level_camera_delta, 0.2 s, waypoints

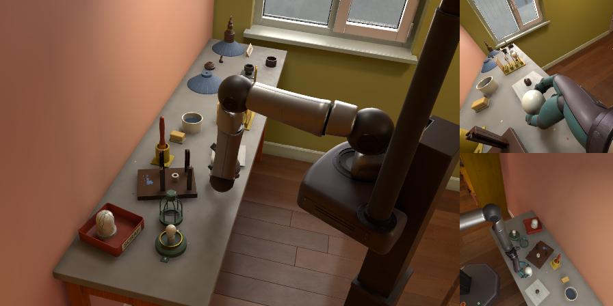R 35 1057 1316, -47 56 68, 82 0 57, 49, tips 15 13 124, 24 76 125, 7 78 125, -10 40 61, -21 40 55. Base. Camera 1134, 4 61 79, 100 -7 0

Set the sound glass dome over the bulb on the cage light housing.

R493452484500500500486t501521496i499489498m500489497r500500498l500500498 B500500500
